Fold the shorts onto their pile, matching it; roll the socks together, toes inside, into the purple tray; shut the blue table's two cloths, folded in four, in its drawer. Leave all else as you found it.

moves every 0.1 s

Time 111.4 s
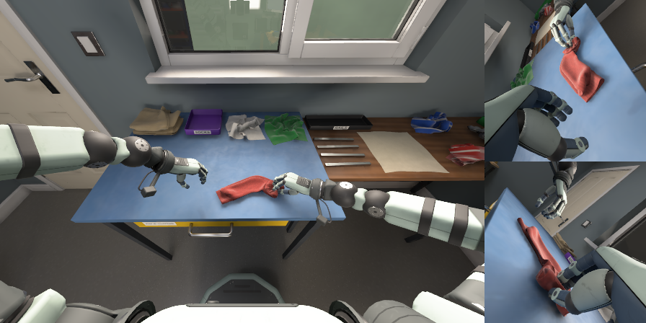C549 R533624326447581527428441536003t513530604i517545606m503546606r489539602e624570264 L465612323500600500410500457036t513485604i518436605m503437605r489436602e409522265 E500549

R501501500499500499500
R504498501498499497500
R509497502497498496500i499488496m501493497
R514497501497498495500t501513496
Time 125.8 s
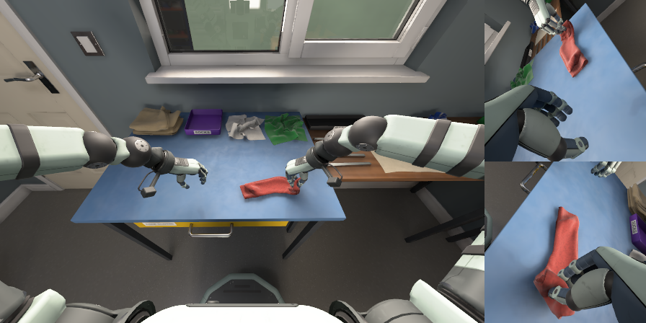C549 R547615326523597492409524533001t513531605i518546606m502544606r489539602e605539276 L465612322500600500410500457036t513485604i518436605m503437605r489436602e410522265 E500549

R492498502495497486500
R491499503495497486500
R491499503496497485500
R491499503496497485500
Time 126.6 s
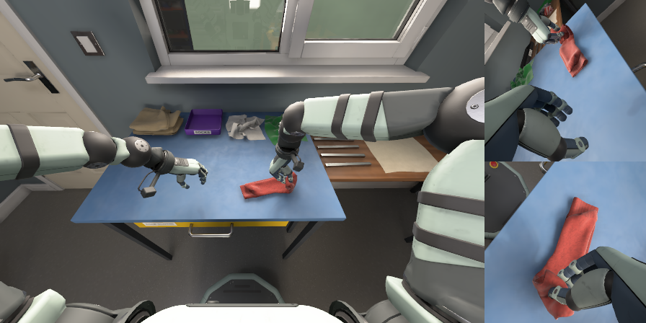C549 R540615329561578484425563520001t513531605i518546606m503543606r489538602e572528289 L465612322500600500410500457036t513485604i518436605m503437605r489436602e410522265 E500549

R486506504497495486500
R486508504497496486500
R486509503498496488500
R488510502498496491500
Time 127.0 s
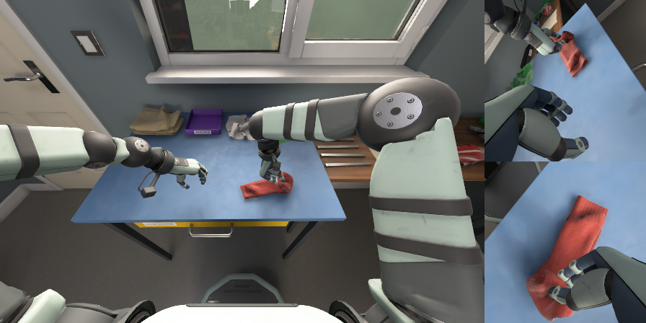C549 R535618330575564485437576513001t514531605i518546606m503543606r489538602e553531293 L465612322500600500410500457036t513485604i518436605m503437605r489436602e410522265 E500549

R493509501499497494500
R496507500
R499504500500499499500
hold
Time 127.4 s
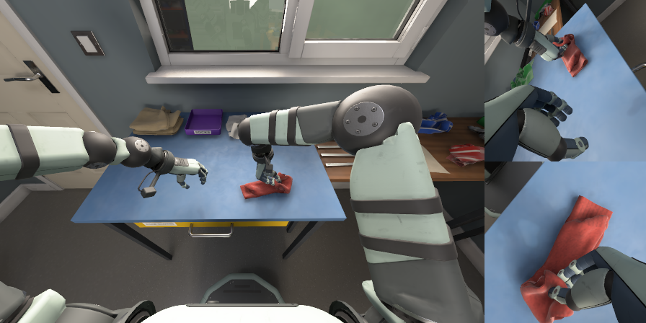C549 R533621331578561487440579510001t514531605i518546606m503543606r489538602e546533294 L465612322500600500410500457036t513485604i518436605m503437605r489436602e410522265 E500549

R501500499500500500500
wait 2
R500499499500500501500t500511496i499495497m501498498r500504501
R500498499t499501499i500503499m501506499r499512501
R500498499501500502500t499494500i500508500m501510500r499514500
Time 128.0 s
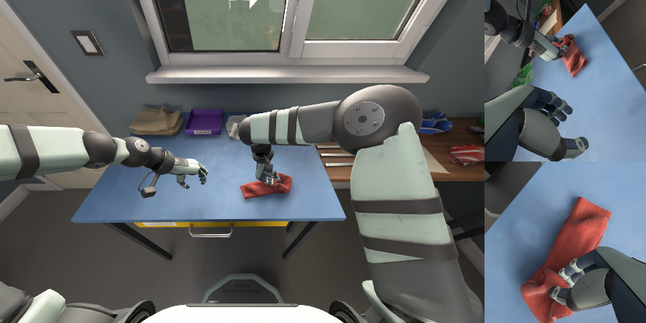C549 R533620331577562486439579510004t513531604i518549605m503547605r489546603e546533294 L465612322500600500410500457036t513485604i518436605m503437605r489436602e410522265 E500549

R499498499501500502500t499492500i500508500m500510500r501509500
R499498499500500502500t499492500m500507500r501507500
R499497499500500502500t500497500i500502500m500503500
R500498500501500502500
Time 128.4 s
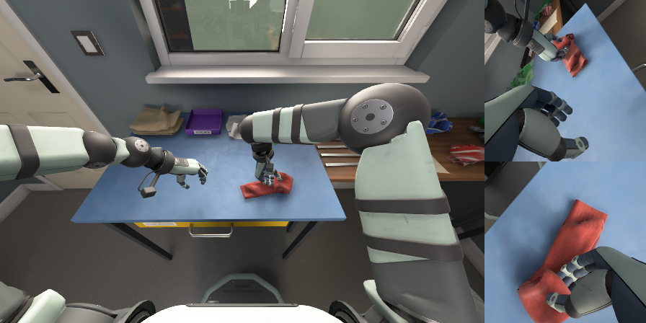C549 R532620331576564487437577511019t512523604i518555606m503555605r490555603e548533294 L465612322500600500410500457036t513485604i518436605m503437605r489436602e410522265 E500549

R500498500501500502500
R499498499500500502500m500499500
R499498499500500502500
hold
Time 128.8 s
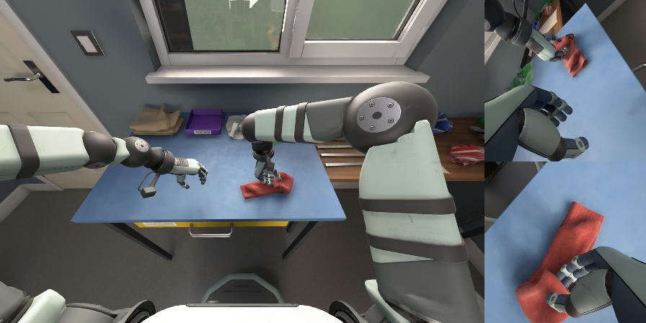C549 R531619331574566487435575511019t513523605i518555606m503555605r490555603e549532294 L465612322500600500410500457036t513485604i518436605m503437605r489436602e410522265 E500549

R501499499
hold
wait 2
R497498499501500503500
R493496500501500506500
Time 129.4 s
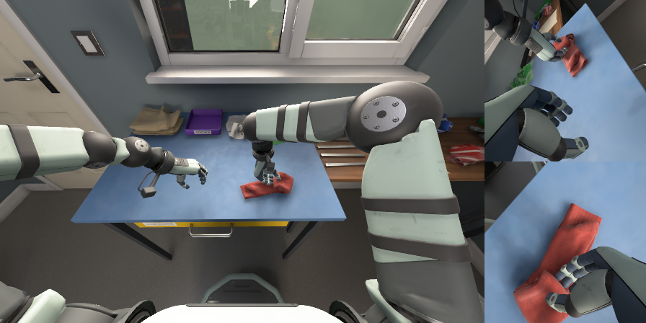C549 R530619331572568488433573512018t513523605i518555606m503554605r490555603e550532293 L465612322500600500410500457036t513485604i518436605m503437605r489436602e410522265 E500549

R492493500502500510500
R493490500502500512500
R498488500502499514500e532498499
R502487499502497515500
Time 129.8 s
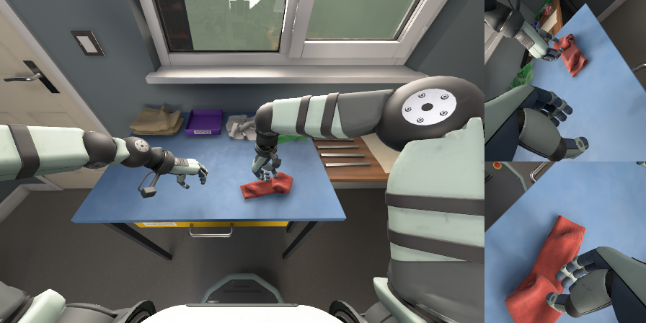C549 R527615332559580490421560513018t513523605i518555606m503554605r490555603e559530293 L465612322500600500410500457036t513485604i518436605m503437605r489436602e410522265 E500549

R506487498502496515500
R508486497502496514500
R509487497502497511500
R509490497501498508500
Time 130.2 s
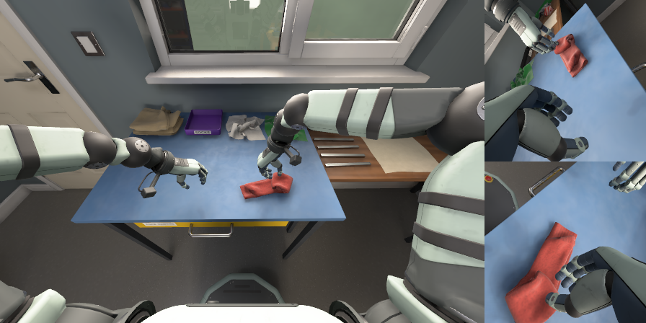C549 R530610331544590495411545510018t513523605i518555606m503554605r490555603e574529289 L465612322500600500410500457036t513485604i518436605m503437605r489436602e410522265 E500549

R506494498500499505500
R502498499500500502500
hold
hold
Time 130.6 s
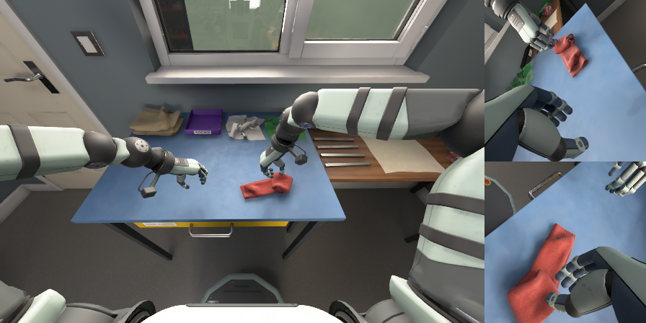C549 R530610331542591495410542509018t513523605i518555606m503554605r490555603e578530288 L465612322500600500410500457036t513485604i518436605m503437605r489436602e410522265 E500549

R504499498501501503500t500499500i500501500m500502500r500501500
R509499498501502506500t500496500i500505500m500505500r500505500
R514500498502504510500t500492500i500508500m500508500r500508500
R516501498503505513500t500492500i500508500m500508500r500508500
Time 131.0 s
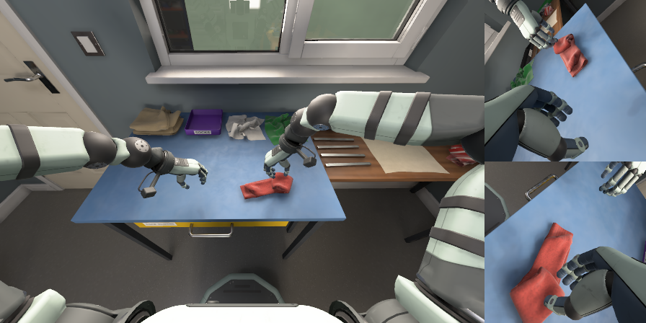C549 R534610331532595496406532514030t513518605i518561606m503561605r490561603e585531286 L465612322500600500410500457036t513485604i518436605m503437605r489436602e410522265 E500549

R516501498503506514500
R515502498503505514500t500497500
R513503498503505514500
R512503498503506515500
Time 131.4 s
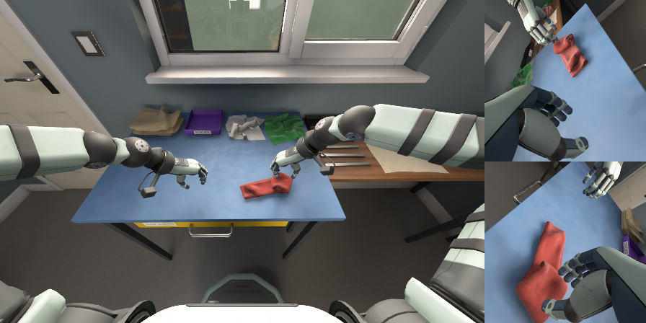C549 R539611331512599499403512522037t512514605i518564606m503564605r490565603e601538280 L465612322500600500410500457036t513485604i518436605m503437605r489436602e410522265 E500549

R511504498503506515500
R510505497503505514500
R508506497504504513500e524527486
R506508498504504513500
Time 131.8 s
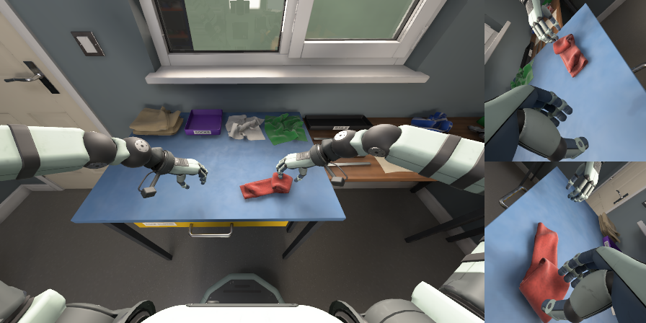C549 R542613330491600503405491529037t512514605i518564606m503564605r490565603e613548273 L465612322500600500410500457036t513485604i518436605m503437605r489436602e409522265 E500549

R504513498503502512500
R504517497503501510500
R502519498503500507500
R501518498502500505500
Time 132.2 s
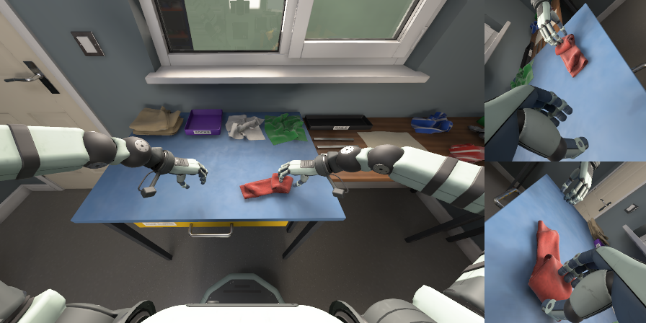C549 R543620330478597507407477530037t512514605i518564606m503564605r490565603e619558269 L465612322500600500410500457036t513485604i518436605m503437605r489436602e409522265 E500549

R500515499
R500510499
R499505499
hold
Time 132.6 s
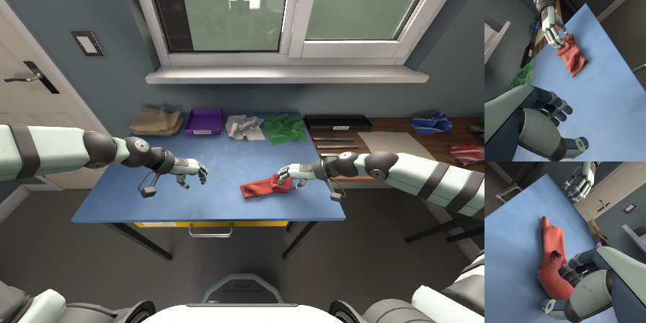C549 R543623330477597508408476530038t512514605i518565606m503564605r490565603e620560270 L465612322500600500410500457036t513485604i518436605m503437605r489436602e409522265 E500549

hold
hold
R499502499500499503500t500504500i500495500m500496500r500496500
R498502500501499506500t500506500i500494500m500495500r500494500
R498503500502500507500i500494500m500495500
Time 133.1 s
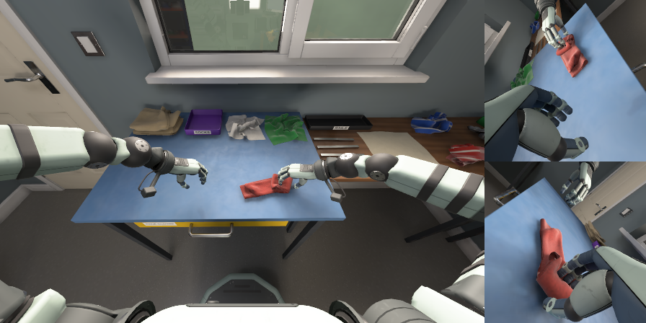C549 R542623331472596509409471529030t513518604i518560606m503561605r490560603e620561270 L465612322500600500410500457036t513485604i518436605m503437605r489436602e410522265 E500549

R498503499502500507500t500505500i500493500m500495500r500494500
R497503499502500507500t500504500i500493500m500495500r500494500
R497503500502500507500t500503500i500493499m500495500r500494499
R497503500502500508500t500503500i500492499m500495500r500494499
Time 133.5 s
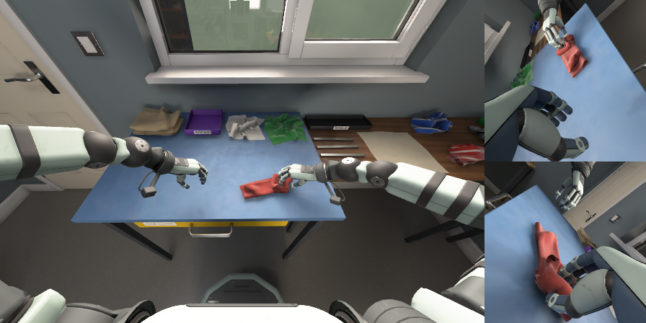C549 R541623331463592512412461528018t513524604i518553606m503555605r490554602e622564268 L465612322500600500410500457036t513485604i518436605m503437605r489436602e409522265 E500549

R497503499502500508500t500503500m500495500r500494500
R497503499502500507500i500494500m500495500
R497503500502500507500t500503501i500494500m500495500r500495500
R497504500502500507500i500493500m500494500r500494500
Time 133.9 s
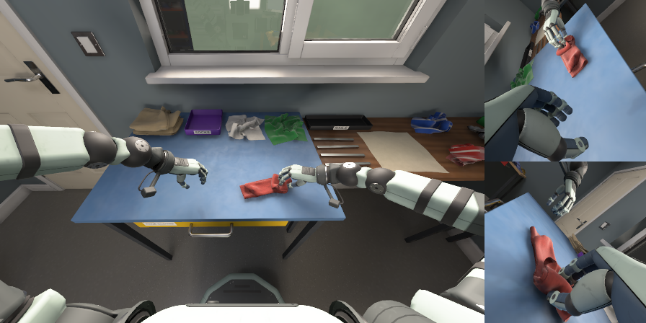C549 R540623332453587515417451526010t513527605i518549607m503549606r490548603e623568267 L465612322500600500410500457036t513485604i518436605m503437605r489436602e409522265 E500549

R497504500502500507500t500504500i500492499m500494500r500494500
R497504499502500507500t500500499i500490497m500493499r500494499
R497505499502500507500i499495499m500493499r500493499
R497505499m500492499
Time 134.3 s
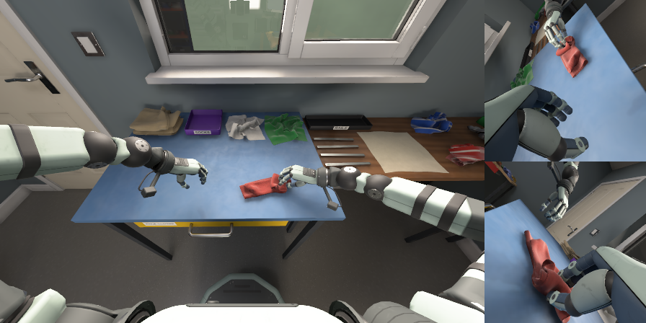C549 R539623332445581518422442524007t513526604i518546607m503545607r489541603e623571267 L465612322500600500410500457036t513485604i518436605m503437605r489436602e409522266 E500549

Rt500501500i499497499m500493499
R498505499499500500500t500506499i499492497m501497497
Rt501512497i499489496m501496496
Rt501516495i499488495m501494496
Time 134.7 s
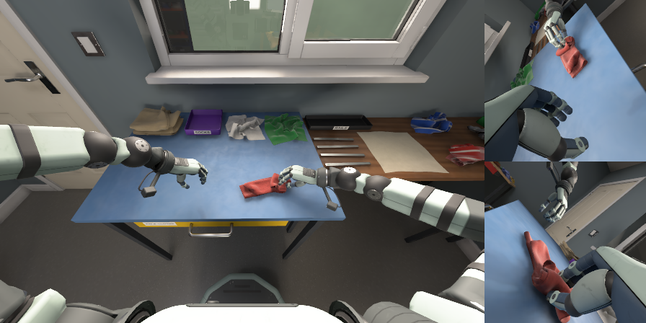C549 R539623332444581518423441524006t513526604i518545606m503544606r489540603e623571267 L465612322500600500410500457036t513485604i518436605m503437605r489436602e409522266 E500549

hold
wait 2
R501502500499499499500
R505499501498497497500
R509498502498495495500
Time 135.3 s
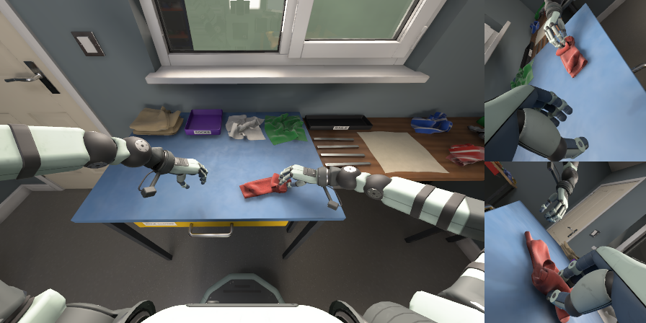C549 R540623332445582516421443523006t513526604i518545606m503544606r489540603e623571267 L465612322500600500410500457036t513485604i518436605m503437605r489436602e410522265 E500549

R513497503498493494500i498488496
R517497504498492494500
R520497505499491494500
R520498505499491494500t501516496
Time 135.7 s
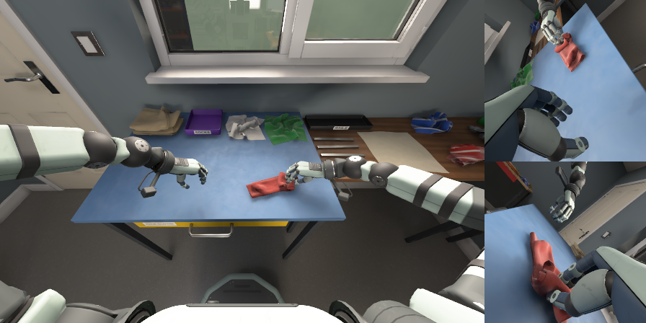C549 R547622334451586509415450515005t513526604i517544606m503543606r489539602e622567269 L465612322500600500410500457036t513485604i518436605m503437605r489436602e409522265 E500549

R518498504499491493500
R514498503499492493500t501517495i500489495
R509497502499492493500i500488495m500493497
R503496501499494490500
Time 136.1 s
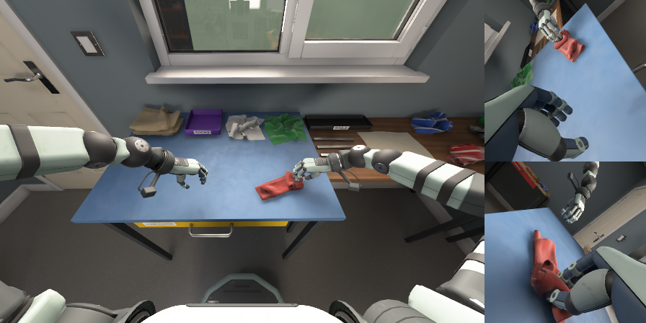C549 R553622335458591502409458505005t513526605i519543606m503543606r489539602e618562273 L465612322500600500410500457036t513485604i518436605m503437605r489436602e409522265 E500549

R499495500499496487500m501493497
R497493499500497485500e488480509
R496492499500497485500
R496491499500498485500
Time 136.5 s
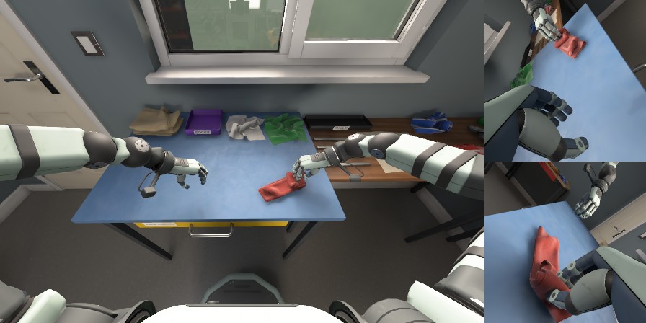C549 R553620335477597500403477501004t514525605i520543606m504543606r489539602e614554276 L465612322500600500410500457036t513485604i518436605m503437605r489436602e409522265 E500549

R496491499500498484500
R495491498500498484500
R495492499500498484500
R495494499500498484500
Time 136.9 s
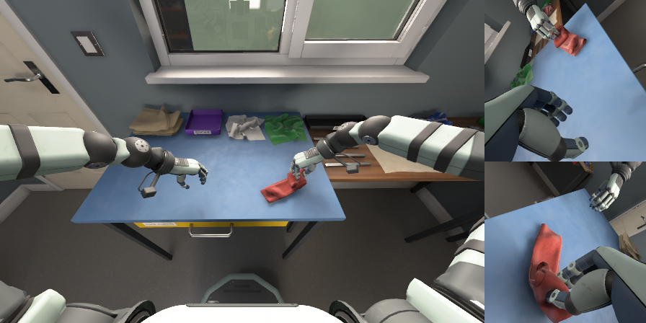C549 R552617335499600499400499498004t514525605i520542606m504542606r489539602e606544279 L465612322500600500410500457036t513485604i518436605m503437605r489436602e410522265 E500549

R494495499501498485500
R493496498501497485500
R493497497501497484500
R492497497501498484500
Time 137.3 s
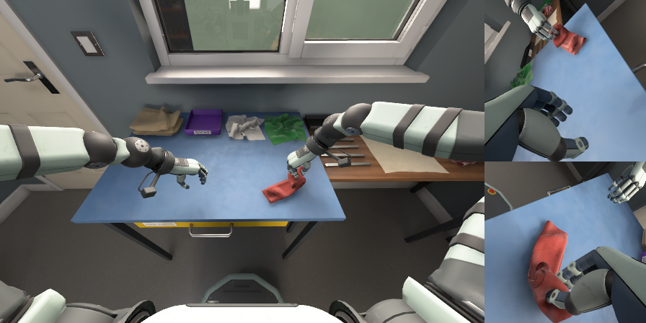C549 R550615335522598501403522494004t514525605i520542605m504542606r489539602e595535282 L465612322500600500410500457036t513485604i518436605m503437605r489436602e409522265 E500549

R491497498501498485500
R490498498501498485500
R489499497501498485500
R489499497501498485500
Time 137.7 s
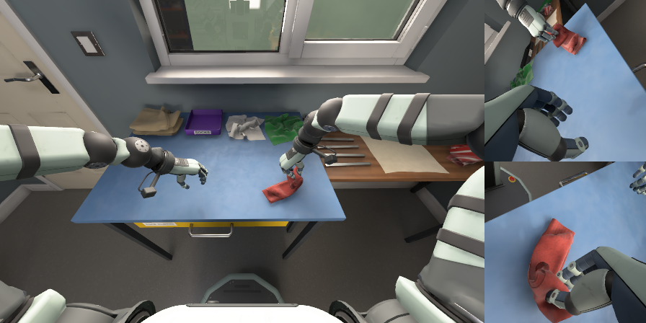C549 R547614334542591503410542492004t514525605i520542605m504542606r489539602e583529285 L465612322500600500410500457036t513485604i518436605m503437605r489436602e410522265 E500549

R489499497502497485500
R487501497502497485500
R485504496502497485500
R484507495502497485500
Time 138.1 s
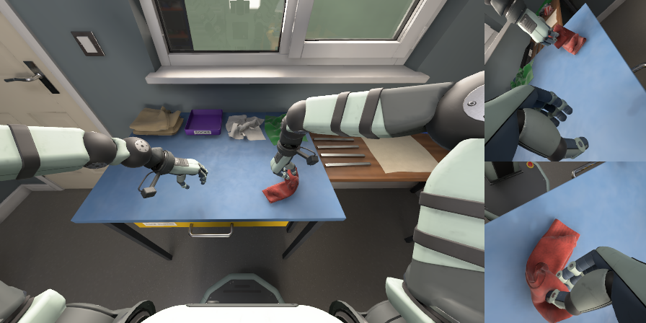C549 R542615333561579507421561490004t514525605i520542605m504542606r489539602e567525288 L465612322500600500410500457036t513485604i518436605m503437605r489436602e410522265 E500549

R484508495502497485500
R486509496502497488500e465507507
R489510497501498491500e474509507
R492510497501498494500
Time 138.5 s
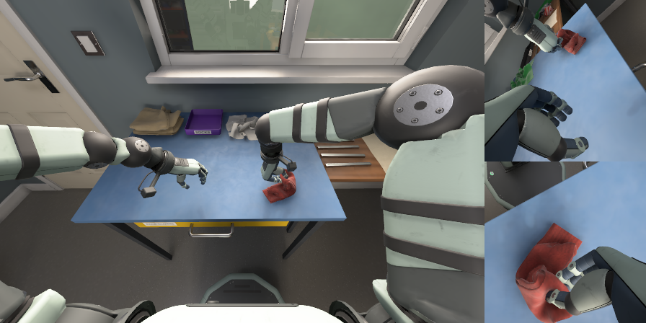C549 R537618332573567512434574489004t514525605i520542605m504542606r489539602e553527290 L465612322500600500410500457036t513485604i518436605m503437605r489436602e410522265 E500549

R495508498501499496500
R498505498
hold
hold
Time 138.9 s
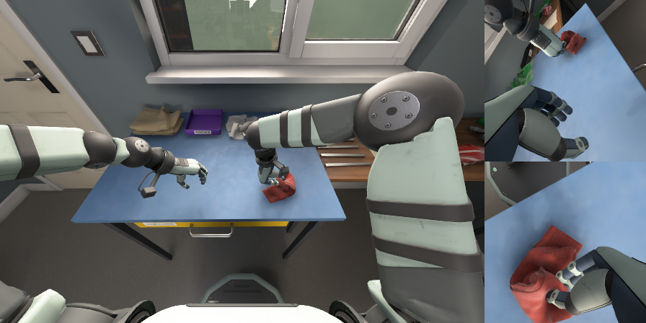C549 R535621332576564513437577489004t514525605i520542605m504542606r489539602e549528291 L465612322500600500410500457036t513485604i518436605m503437605r489436602e410522265 E500549

hold
R501497496500496501500
R501495493500493501500
R501496492500492501500
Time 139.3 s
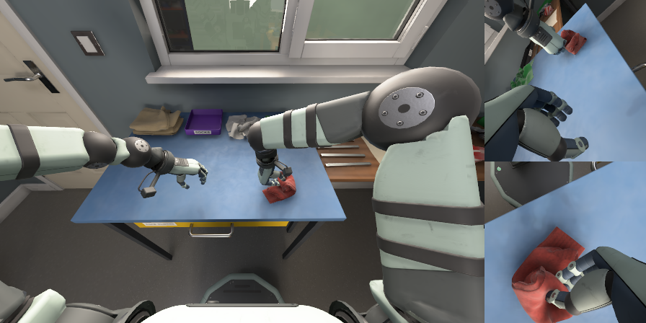C549 R535620330574565517437576485004t514525605i520542605m504542606r489539602e551527290 L465612322500600500410500457036t513485604i518436605m503437605r489436602e410522265 E500549

R500497492500492502500
R500498491499492502500
R500499491499493501500
R500501492500493501500
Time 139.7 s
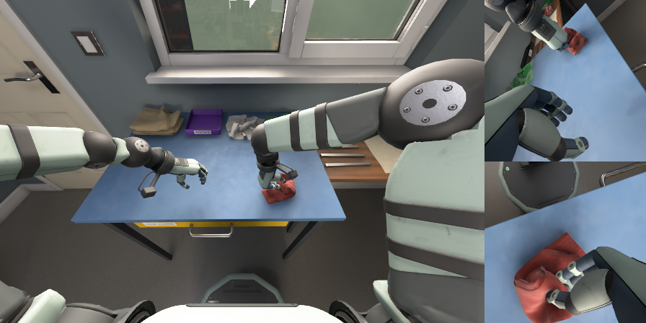C549 R535619328571566524437575478004t514525605i520542605m504542606r489539602e553525288 L465612322500600500410500457036t513485604i518436605m503437605r489436602e410522265 E500549

R499501492500494501500
R500501494500496501500
hold
hold
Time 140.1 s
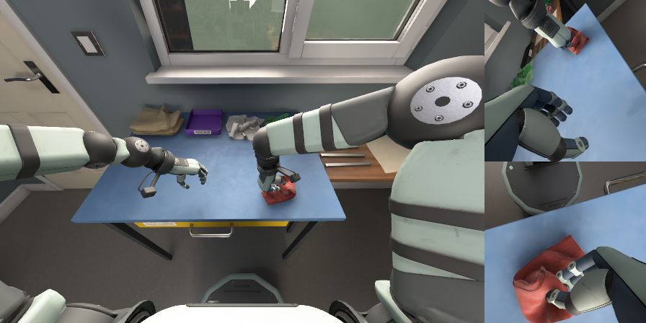C549 R534620326569567528438574475004t514525605i520542605m504542606r489539602e554524287 L465612322500600500410500457036t513485604i518436605m503437605r489436602e410522265 E500549

hold
R500499499t500516495i497492497m500496498r500501500
R499498499499501501500t499509497i498500499m500503499r500507501
R499497498499501502500t499502499i498509500m500510500r500511501
R500498498499501502500t499499500i499511501m500510500r500512500
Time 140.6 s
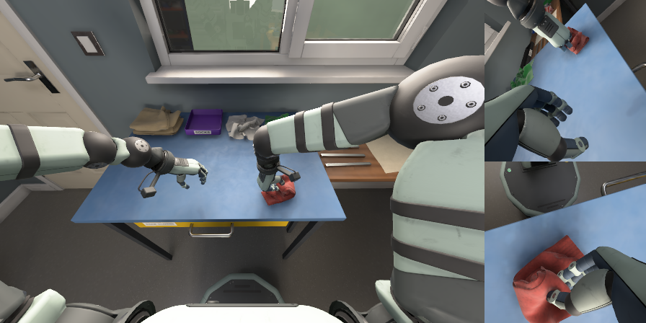C549 R534619326568568527436573474009t513526604i518547606m504548606r489547603e555524287 L465612322500600500410500457036t513485604i518436605m503437605r489436602e410522265 E500549

R500498498499501502500t500498500i499511500m500510500r501507499
R499498499500501502500i499509498m500505499r500506499
R499498499500501502500i500503499r500504500
R499498499499501502500
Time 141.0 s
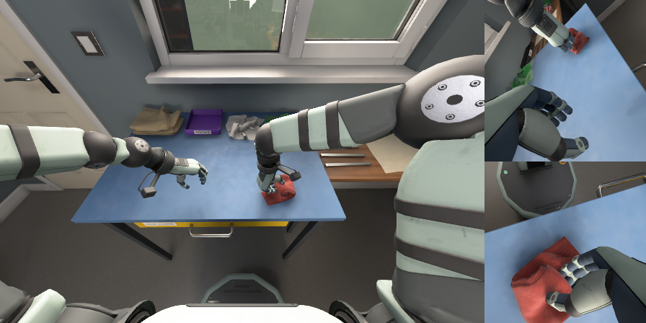C549 R533619325566570526434571475019t513524605i517556605m504555605r490555602e556523287 L465612322500600500410500457036t513485604i518436605m503437605r489436602e410522265 E500549

R500498499499501502500i500499500
R500498498499501502500
R500498498500501501500i500499500m500500501
R500499499
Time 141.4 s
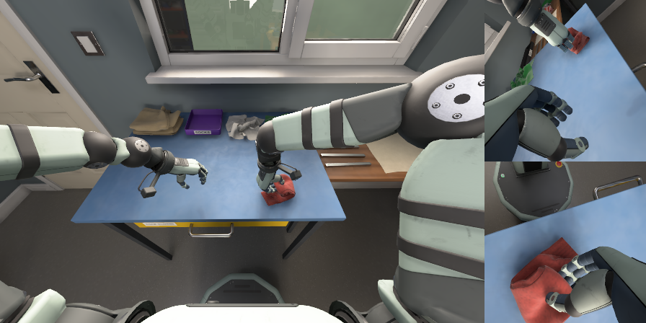C549 R533618325565572524433569475019t513524605i517555605m504555605r489555602e557523287 L465612322500600500410500457036t513485604i518436605m503437605r489436602e410522265 E500549

hold
hold
hold
R498498498499500503500
R494495496498500506500
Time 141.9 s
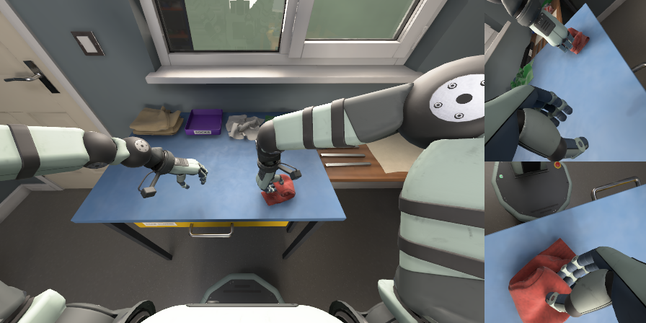C549 R532618325563574523431567474018t513524605i518555605m504555606r489555602e558523287 L465612322500600500410500457036t513485604i518436605m503437605r489436602e410522265 E500549

R493492496497500509500
R494491496496500512500
R497489498495498514500
R502488499494497514500
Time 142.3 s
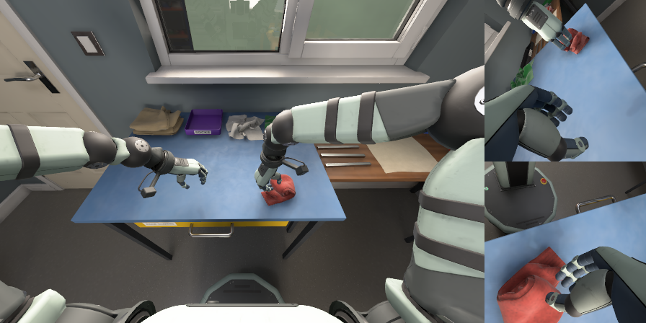C549 R529614324549585519421553469018t513524605i518555605m504555606r489555602e566523286 L465612322500600500410500457036t513485604i518436605m503437605r489436602e410522265 E500549

R506486501495497514500
R509486502495497513500
R509488502496497511500
R508491502497498508500
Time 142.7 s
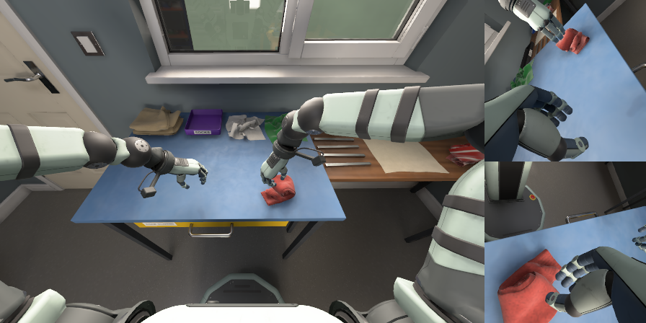C549 R531609325533593515415536463018t513524605i518555605m504555606r489555602e578525284 L465612322500600500410500457036t513485604i518436605m503437605r489436602e410522265 E500549

R505495500498499504500
hold
R500499499
hold
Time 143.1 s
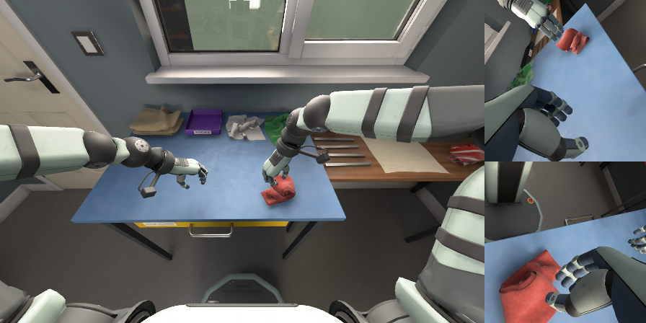C549 R532609325531594514414534462018t513524605i518555605m504555606r489555602e580525283 L465612322500600500410500457036t513485604i518436605m503437605r489436602e410522265 E500549

hold
hold
R505500500499501503500t500497500i500503500m500503500r500503500
R509500501499504506500t500493500i500507500m500506500r500507500e517510501
R514500503498506509500t500490500i500510500m500509500r500509500
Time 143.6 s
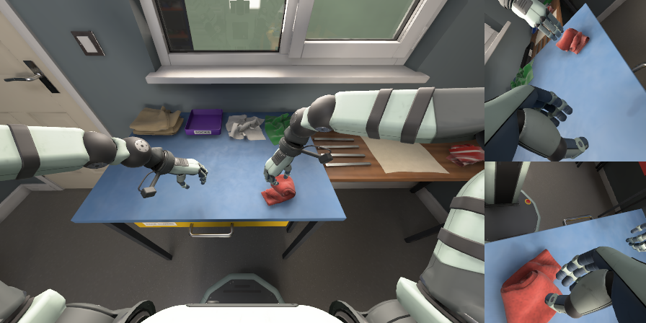C549 R534609325528595512412530463024t513521605i518558605m503558606r489558602e584527283 L465612322500600500410500457036t513485604i518436605m503437605r489436602e410522265 E500549

R516500503497508512500t500491500i500509500m500509500r500509500
R517501503496508513500
R516502503496508513500
R514502503497509513500
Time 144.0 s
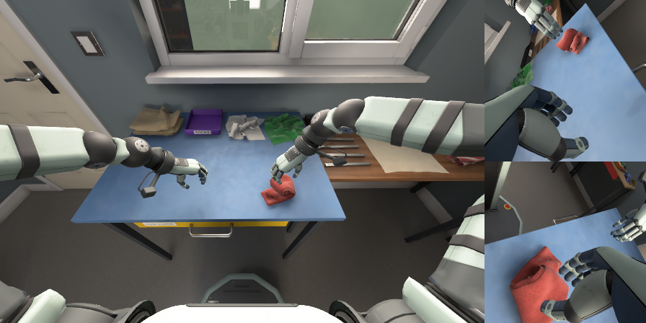C549 R540609327512599505405513473041t513513605i518566605m503567606r489567602e596534281 L465612322500600500410500457036t513485604i518436605m503437605r489436602e409522265 E500549

R511502502497509513500
R510503501497509513500
R508504501497508512500
R506507500497505511500
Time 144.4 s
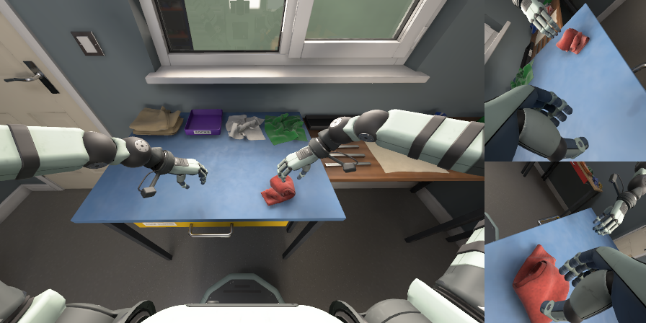C549 R543611328493600500401493485042t513512605i518567605m503567606r489567602e606542278 L465612322500600500410500457036t513485604i518436605m503437605r489436602e409522265 E500549

R505510499498503510500
R504515499499501510500
R503519499499500509500
R502520499499500506500
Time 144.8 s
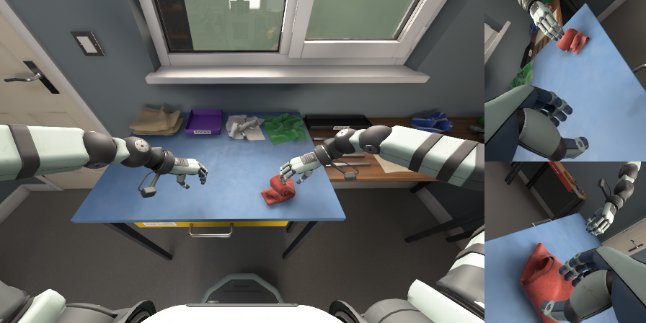C549 R545617328479598497403479488042t513512605i518567605m503567606r489567602e611550277 L465612322500600500410500457036t513485604i518436605m503437605r489436602e409522265 E500549

R501519499500500504500
R500515499500500502500
R500510499
R499505499
